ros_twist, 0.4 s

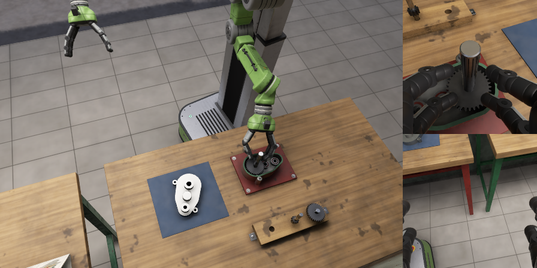R 608 -66 234, 21 71 -67, 95 -32 -4, 126, tips 18 -74 147, 18 74 147, -18 74 147, -18 -74 147. L 237 537 98, 42 64 -65, 84 -55 0, 33, tips 18 24 146, 18 -25 146, -18 -21 146, -18 21 146. Base. Camera 672 824 1019, -28 -43 -86, -87 48 5

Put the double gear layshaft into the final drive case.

right_twist: {linear: {x: 0.000, y: 0.000, z: 0.000}, angular: {x: 0.00, y: 0.00, z: 0.00}}
right_gripper: {position: 0.126}
right_thumb: {thumb_x: 0.000, thumb_y: 0.000, thumb_z: 0.000}
right_index: {index_x: 0.000, index_y: 0.000, index_z: 0.000}
right_middle: {middle_x: 0.000, middle_y: 0.000, middle_z: 0.000}
right_ring: {ring_x: 0.000, ring_y: 0.000, ring_z: 0.000}
left_twist: {linear: {x: 0.011, y: 0.015, z: 0.067}, angular: {x: 0.00, y: 0.00, z: 0.02}}
left_gripper: {position: 0.066}
left_thumb: {thumb_x: 0.000, thumb_y: 0.043, thumb_z: 0.000}
left_index: {index_x: 0.000, index_y: -0.040, index_z: -0.001}
left_middle: {middle_x: 0.000, middle_y: -0.044, middle_z: 0.000}
left_ring: {ring_x: 0.000, ring_y: 0.046, ring_z: 0.000}
cmd_vel: {linear: {x: 0.000, y: 0.000}, angular: {z: 0.000}}
